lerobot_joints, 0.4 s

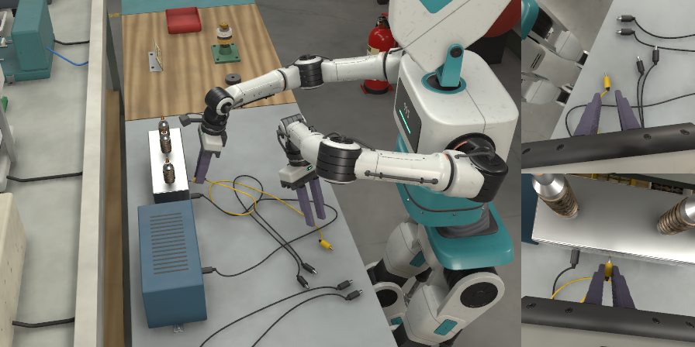R joints 74 25 -71 61 -116 79 27, 663 -204 860, 27 3 -96, 10 -99 0, 15. L joints 102 1 -112 88 113 -86 27, 359 22 878, -21 27 -94, 80 61 0, 29. Torso joints 347. Base. Camera 590 1292 2052, -5 -78 -62, -100 8 -1
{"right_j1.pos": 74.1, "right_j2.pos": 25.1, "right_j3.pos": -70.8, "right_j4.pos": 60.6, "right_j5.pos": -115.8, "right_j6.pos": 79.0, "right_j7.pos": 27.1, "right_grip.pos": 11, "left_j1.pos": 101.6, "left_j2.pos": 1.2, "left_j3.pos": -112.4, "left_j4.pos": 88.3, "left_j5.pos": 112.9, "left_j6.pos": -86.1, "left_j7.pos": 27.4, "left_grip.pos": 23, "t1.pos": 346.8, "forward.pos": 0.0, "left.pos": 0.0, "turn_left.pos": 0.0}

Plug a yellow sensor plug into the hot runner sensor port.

{"right_j1.pos": 74.7, "right_j2.pos": 23.2, "right_j3.pos": -70.9, "right_j4.pos": 56.7, "right_j5.pos": -115.7, "right_j6.pos": 78.3, "right_j7.pos": 25.3, "right_grip.pos": 0, "left_j1.pos": 101.5, "left_j2.pos": 1.2, "left_j3.pos": -112.4, "left_j4.pos": 88.2, "left_j5.pos": 112.9, "left_j6.pos": -86.1, "left_j7.pos": 27.2, "left_grip.pos": 23, "t1.pos": 346.8, "forward.pos": 0.0, "left.pos": 0.0, "turn_left.pos": 0.0}
